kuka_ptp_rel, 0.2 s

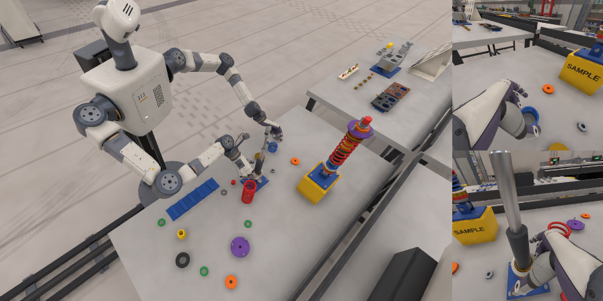R joints 61 6 -91 84 9 -82 146, 608 94 108, 46 45 -77, 71 -71 0, 71, tips 15 -12 123, 15 105 124, 6 44 74, -10 40 65, -21 39 58. L joints 36 64 -62 97 14 -37 124, 609 357 76, 45 -46 -77, -71 -71 0, 46, tips 15 -5 124, 15 -88 125, 6 -43 75, -10 -40 66, -21 -39 60. Torso joints 678. Base. Camera 721 -455 987, -28 54 -80, 87 49 3

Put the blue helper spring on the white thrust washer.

R: PTP_REL {A1 0.10, A2 0.21, A3 0.11, A4 0.50, A5 0.09, A6 -0.30, A7 -0.08}
R: GRIP(71.7)
R: SET_ring({ring_x -0.1, ring_y 0.0, ring_z 1.1})
L: PTP_REL {A1 -0.11, A2 -0.09, A3 0.03, A4 -0.11, A5 -0.16, A6 0.07, A7 0.08}
L: GRIP(45.3)
